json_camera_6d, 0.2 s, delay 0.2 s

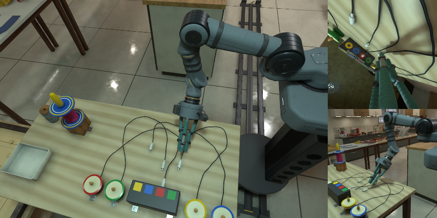R 80 168 857, -18 97 14, 25 -9 96, 20. Base. Camera 855, -7 -56 -83
{"arm": {"position": [0.080, 0.168, 0.857], "rotation": [-0.951, -0.210, 0.227, 0.250, -0.088, 0.964], "gripper": 0.020}, "base": [0.000, 0.000, 0.000]}

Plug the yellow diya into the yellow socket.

{"arm": {"position": [0.079, 0.175, 0.854], "rotation": [-0.951, -0.209, 0.227, 0.251, -0.092, 0.964], "gripper": 0.014}, "base": [0.000, 0.000, 0.000]}
